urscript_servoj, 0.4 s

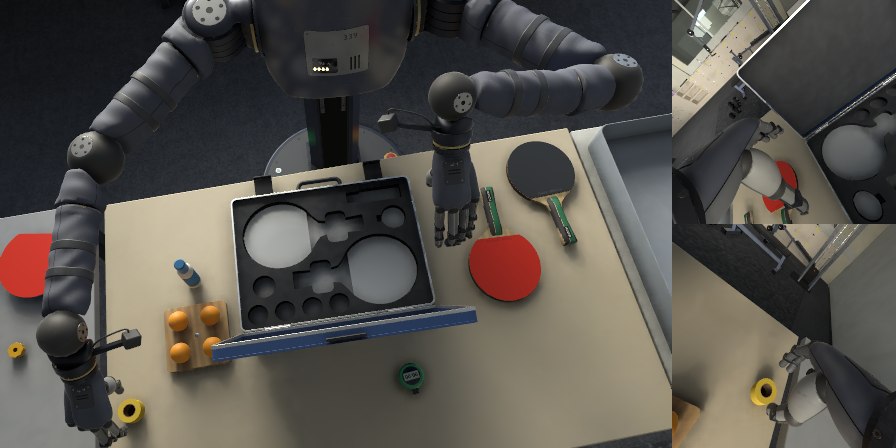R joints 79 47 -76 44 86 -52 -8, 717 -476 76, 0 0 -100, 100 3 0, 56, tips 15 11 124, 24 83 125, 6 83 125, -10 40 66, -21 39 60. L joints 96 47 -73 129 69 -98 78, 459 139 234, 0 0 -100, -100 0 0, 96, tips 15 12 123, 21 -106 124, 4 -106 125, -13 -107 122, -28 -104 102. Torso joints 622. Base. Camera 842 -66 1138, -39 2 -92, 11 99 -2
servoj([1.3798, 0.8211, -1.3329, 0.7627, 1.4928, -0.9006, -0.1326]) # right
rq_move(105) # right
set_thumb([0.015, 0.011, 0.124]) # right
set_index([0.024, 0.083, 0.125]) # right
set_middle([0.006, 0.083, 0.125]) # right
set_ring([-0.010, 0.040, 0.066]) # right
set_little([-0.021, 0.039, 0.060]) # right
servoj([1.6675, 0.8129, -1.2824, 2.2509, 1.2049, -1.7030, 1.3595]) # left
rq_move(0) # left
set_thumb([0.015, 0.012, 0.123]) # left
set_index([0.021, -0.106, 0.124]) # left
set_middle([0.004, -0.106, 0.125]) # left
set_ring([-0.013, -0.107, 0.122]) # left
set_little([-0.028, -0.104, 0.102]) # left
set_torso([0.622])
set_base([0.000, 0.000, 0.0000])

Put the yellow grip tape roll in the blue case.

servoj([1.3105, 0.7996, -1.3150, 0.7288, 1.4990, -0.8397, -0.1591]) # right
rq_move(104) # right
set_middle([0.007, 0.083, 0.125]) # right
servoj([1.6675, 0.8134, -1.2821, 2.2517, 1.2051, -1.7032, 1.3598]) # left
